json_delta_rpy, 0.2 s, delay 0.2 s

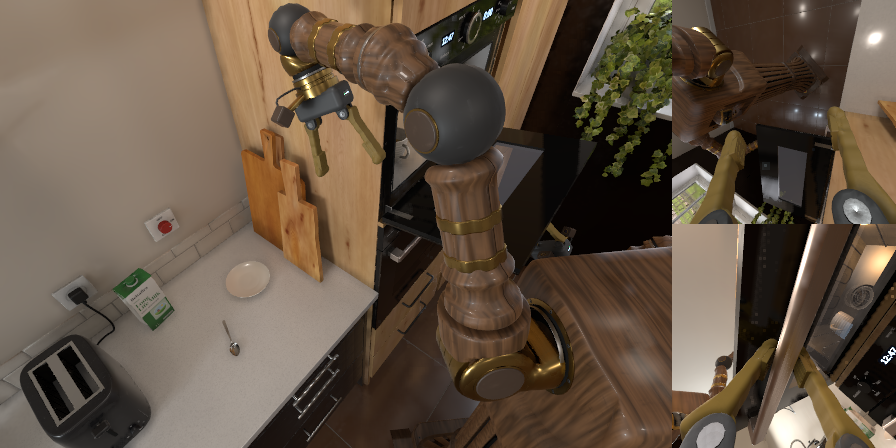R 444 -92 1229, 39 54 75, 52 53 -66, 17. L 332 391 1540, -35 -33 -88, 41 79 -46, 100. Camera -158 437 1901, 69 -3 -72, -8 -100 -4

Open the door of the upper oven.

{"right": {"position": {"x": -0.2, "y": 0.1, "z": -3.0}, "rotation": {"roll": 0.4, "pitch": -0.3, "yaw": 0.0}, "grip": 0.00}, "left": {"position": {"x": -0.1, "y": 0.4, "z": -1.8}, "rotation": {"roll": -0.3, "pitch": 0.2, "yaw": -0.4}}}
